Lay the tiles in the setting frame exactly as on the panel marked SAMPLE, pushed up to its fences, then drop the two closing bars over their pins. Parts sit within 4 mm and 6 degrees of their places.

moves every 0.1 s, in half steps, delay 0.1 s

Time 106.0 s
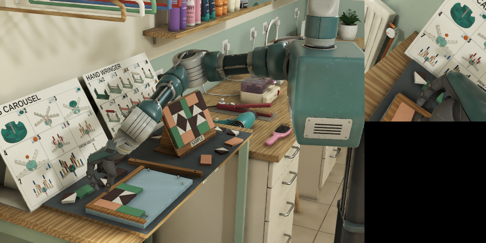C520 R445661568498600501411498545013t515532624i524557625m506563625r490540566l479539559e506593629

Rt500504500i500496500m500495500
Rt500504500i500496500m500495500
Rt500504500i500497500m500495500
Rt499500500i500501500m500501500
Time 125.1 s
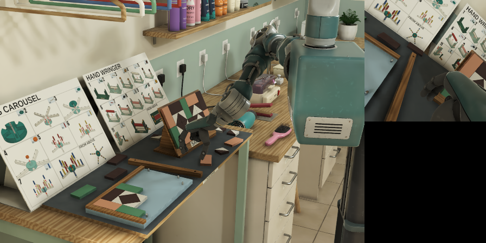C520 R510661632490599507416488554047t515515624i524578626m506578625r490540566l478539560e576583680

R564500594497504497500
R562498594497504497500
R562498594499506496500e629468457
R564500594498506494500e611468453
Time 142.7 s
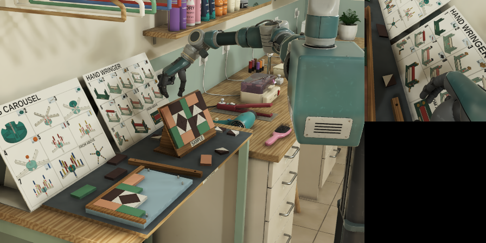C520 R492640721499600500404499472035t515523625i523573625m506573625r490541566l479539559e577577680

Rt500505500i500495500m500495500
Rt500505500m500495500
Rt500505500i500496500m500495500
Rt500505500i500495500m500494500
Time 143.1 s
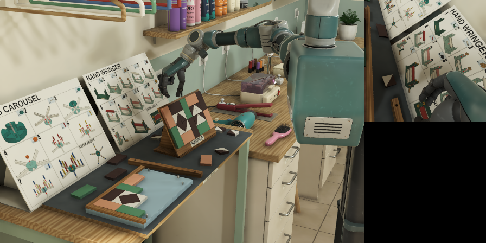C520 R491641721499600500404499472023t515529625i523567625m506566626r490541566l479539559e577577680

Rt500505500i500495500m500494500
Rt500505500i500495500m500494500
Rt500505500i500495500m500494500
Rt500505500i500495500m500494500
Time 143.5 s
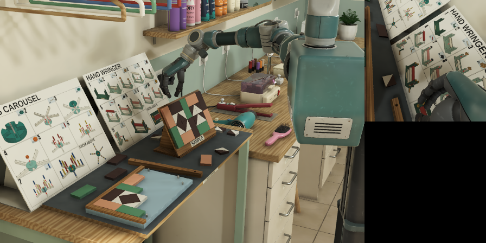C520 R491641721499600500404499472011t515535625i523561625m506559626r490541566l479539559e577577680

Rt500505500i500495500m500494500
Rt500502500i500499500m500499500
R517498500500494500500t500492500i500506500m500509500
R538498505499488503500t500485500i500512500m500516500
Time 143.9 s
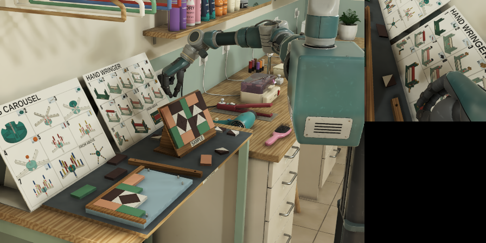C520 R491641721499600500404499472000t515540625i523556625m506553626r490541566l479539559e577577680

R562514513492482507500t500481500i500516500m500518500
R579536518485478512500t500480500i500518500m500519500
R569550515485480512500t500481500i500518500m500518500
R546550509489486510500t500481500i500518500m500518500
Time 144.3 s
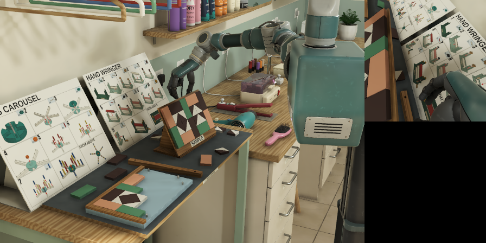C520 R502644724495600494408493461036t515521625i523573626m507573626r490541566l479539559e579579680

R529546504491490505500t500482500i500518500m500517500
R524546502495490504500t500488499
R519552499497494503500
R516554496496496501500m500502499
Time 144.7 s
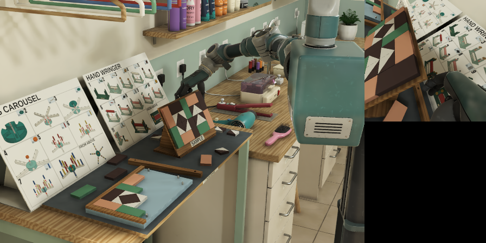C520 R509654726490599487413485454079t515500625i523595626m507594626r490541566l479539559e572585679

R511538494t500499500
R505514492
hold
hold
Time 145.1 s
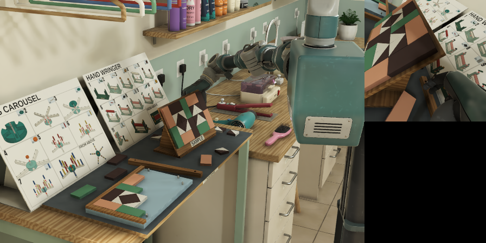C520 R510662727490598485414484453083t515498624i523596626m507596625r490541566l479539559e563595676

hold
hold
R510520479503504501500
R515536467503506501500
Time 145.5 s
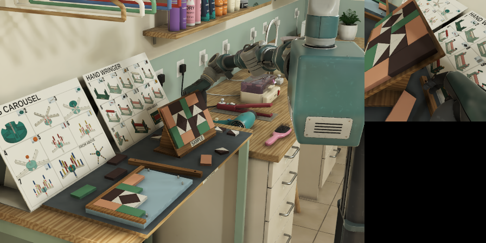C520 R511662727490598485413484452083t515498624i523596626m507596625r490541566l479539559e563595676

R522534466
R514526474501502502500
R505520483
R503512490
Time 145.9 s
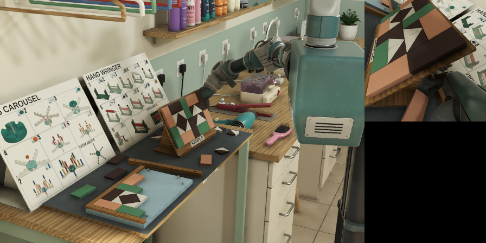C520 R513669722489598487412484455083t515498624i523596626m507596625r490541566l479539559e576592679

R502504495
hold
hold
R502504495500500500500
R502504495501500497500
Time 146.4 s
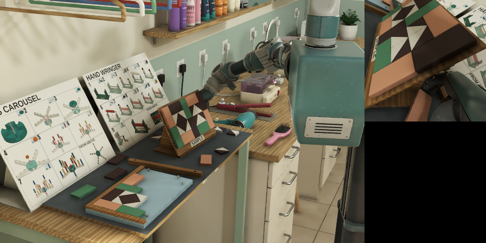C520 R513671721489599487412484455084t515497624i523596626m507596625r490541566l479539559e576593679

Rt500505500i500496500m500495500
hold
Rt500505500i500496500m500494500
Rt500506500i500496500m500495500
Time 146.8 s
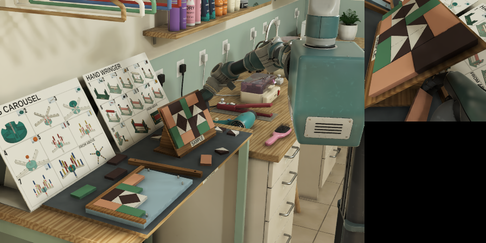C520 R513671722491599488412486455079t515498624i523593626m507592625r490541566l479539559e576592679

Rt500507500i500496500m500495500
Ri500496500m500495501
Rt500508501i500496500m500495501
Rt500508501i500496500m500499500
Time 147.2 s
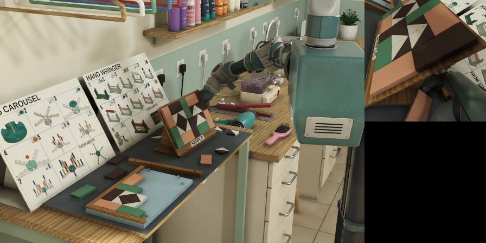C520 R514671722491599488412486455072t515501624i523588626m507587626r490541566l479539559e576592679

Rt500503501i500496500
Ri500496500
Rt500506501i500499500m500497500
Rt500512501i500498500m500495500r500500498l500501499
Rt501518500i500496500m500493499r500500497l501500497
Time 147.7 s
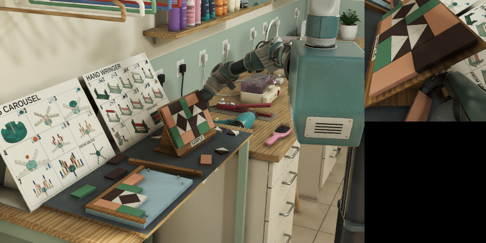C520 R513671722490599488412486455070t515500624i523585626m506585625r490541566l479539559e576592679

hold
Ri500495500r500500497l501500497
Rr500500497l500500497
hold
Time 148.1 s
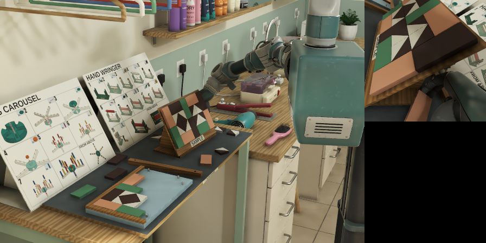C520 R514671722491599488412486455068t515502624i524585626m507585625r490541562l479539556e576592679

Rr500500497l500500498
hold
R499498492r500501497l500501498e493516498
R499492492e499514498
R499484498e497512497
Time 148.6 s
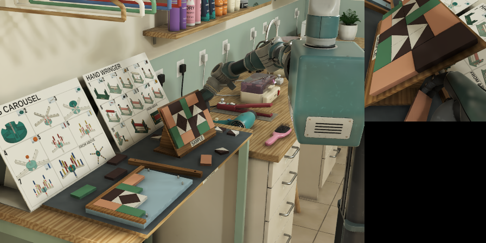C520 R513671722491599488412486455068t515502624i524585626m507585625r490541559l479539553e576592679

R498474507t500515500i499494500r499501498l500501499e488512496
R494466513e476514494
R489458517e463516492
R476458509504496499500e459512492
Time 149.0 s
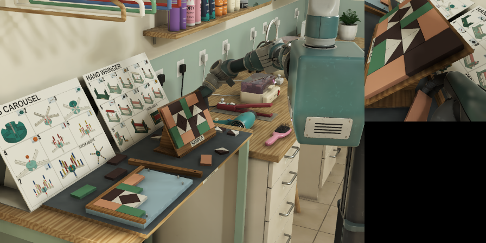C520 R512667723490599487412485455068t515503624i523586626m507585625r490542557l478541551e576593678

R455468489509492495500
R433478463512486491500
R415488444514484491500
R408494429514484493500
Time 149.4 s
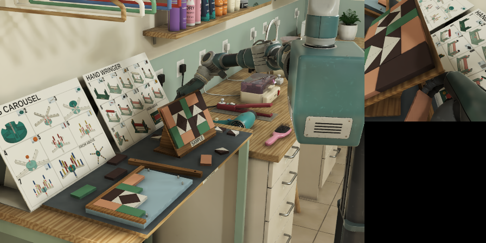C520 R504661723494599491414490450068t515503624i523586626m507585625r490542556l478541551e570593678

R408496419511484496500
R416496411508484497500
R425496406504486499500
R430496402503486501500
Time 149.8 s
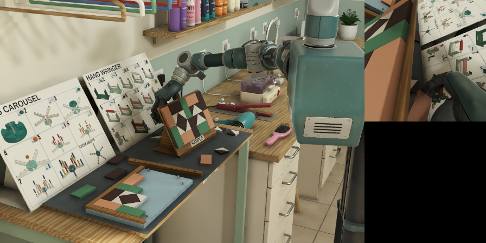C520 R485661708499600499420499439068t515503624i523586626m507585625r490542556l478541551e564594677

R436496400501486502500e469506490
R443496395499488503500e469506492
R447498391498488501500e471508489
R455498389500488500500e471510489
